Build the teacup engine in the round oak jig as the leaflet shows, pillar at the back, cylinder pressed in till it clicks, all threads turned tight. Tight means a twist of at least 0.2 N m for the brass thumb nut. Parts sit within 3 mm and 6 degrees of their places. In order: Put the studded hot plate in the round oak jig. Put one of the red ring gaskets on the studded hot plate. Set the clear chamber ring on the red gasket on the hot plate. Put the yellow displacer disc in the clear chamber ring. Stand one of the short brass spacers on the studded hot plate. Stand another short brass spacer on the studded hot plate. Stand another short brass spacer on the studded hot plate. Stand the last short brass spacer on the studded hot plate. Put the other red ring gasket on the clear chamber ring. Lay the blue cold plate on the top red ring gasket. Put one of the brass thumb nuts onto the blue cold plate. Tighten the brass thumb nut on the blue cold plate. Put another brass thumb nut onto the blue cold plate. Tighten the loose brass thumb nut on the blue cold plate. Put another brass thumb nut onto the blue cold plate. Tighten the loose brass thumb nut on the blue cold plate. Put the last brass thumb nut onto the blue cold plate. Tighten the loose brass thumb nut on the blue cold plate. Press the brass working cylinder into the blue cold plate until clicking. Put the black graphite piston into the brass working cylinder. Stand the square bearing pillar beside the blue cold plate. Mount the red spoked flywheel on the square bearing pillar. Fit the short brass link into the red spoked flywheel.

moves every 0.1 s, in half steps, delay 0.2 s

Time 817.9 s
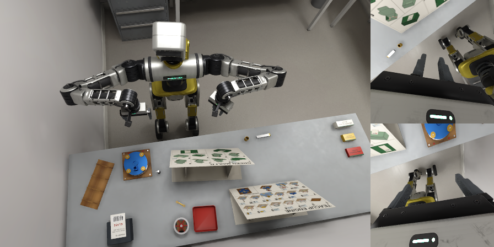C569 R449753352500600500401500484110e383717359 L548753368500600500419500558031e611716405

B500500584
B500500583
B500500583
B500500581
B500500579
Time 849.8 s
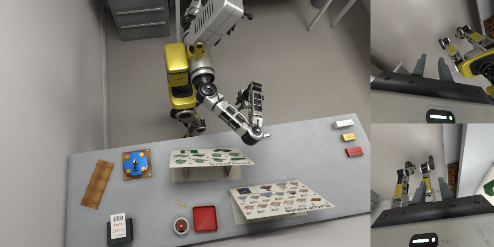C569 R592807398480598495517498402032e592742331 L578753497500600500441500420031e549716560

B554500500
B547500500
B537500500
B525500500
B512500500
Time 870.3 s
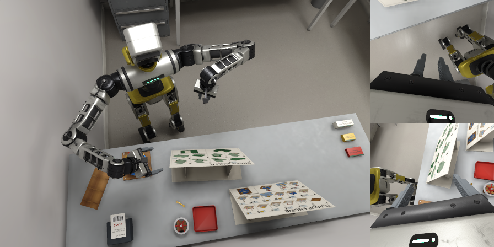C569 R481752305560571537553499415100e384737318 L531753390500600500403500526031e577716439

B500500576
B500500572
B500500566
B500500560
R498500499 B500500552
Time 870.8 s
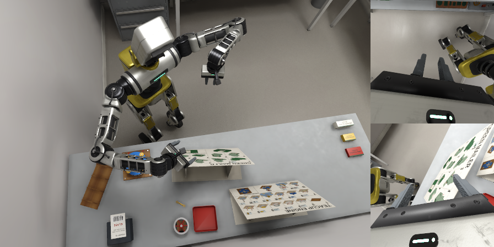C569 R512752318548571552574499433100e416737304 L538753413500600500400500498031e569716474

B500500543
B500500533
R498500499 B500500522
B500500510
R497500498500502500500 L500500497
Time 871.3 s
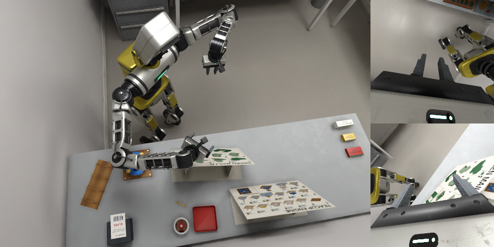C569 R526752327541571557582499442100e435737300 L539753424500600500401500485031e560716491

hold
hold
hold
R492502474487496500500
R485504446474492501500
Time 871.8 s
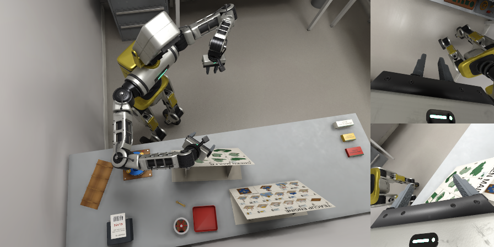C569 R525752326541572556582499442100e435737300 L539753424500600500401500485031e560716491

R480504433470488500500
R478506429467488501500
R479504425464488501500
R477504423464488501500
R479504425466488502500e494480501
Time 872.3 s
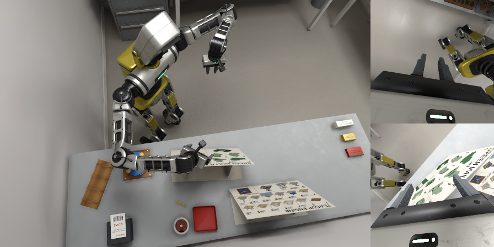C569 R520753309536585539587484453100e435733300 L539753424500600500401500485031e560716491

R479504425466488502500
R480502423464488501500
R477504423464488501500
R479504425464488501500
R480506423464488501500
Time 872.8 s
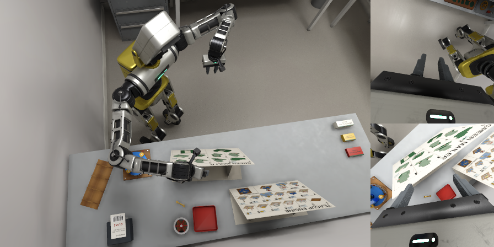C569 R514754286532594510592472473100e433730300 L539753424500600500401500485031e560716491

R482512424464488501500
R482520427464488501500
R481528431464488501500
R482534434466488499500
R485540436466490499500e467510501
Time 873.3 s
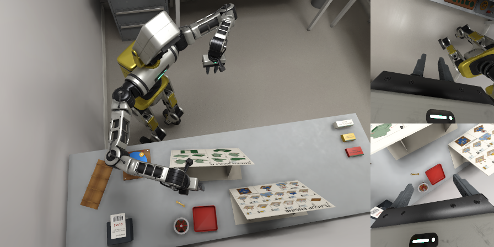C569 R509758267531594485594468492100e428731300 L539753424500600500401500485031e560716491

R486546442464490501500
R487548448464488501500
R489552452466488499500
R489554452466488499500
R489554452464488501500
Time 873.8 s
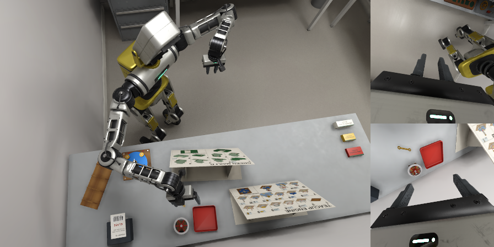C569 R505771252534585459594469514100e420735300 L539753424500600500401500485031e560716491

R490552453464488501500
R490552453466488499500
R489552452466488499500
R487552453464488501500
R489552454464488501500
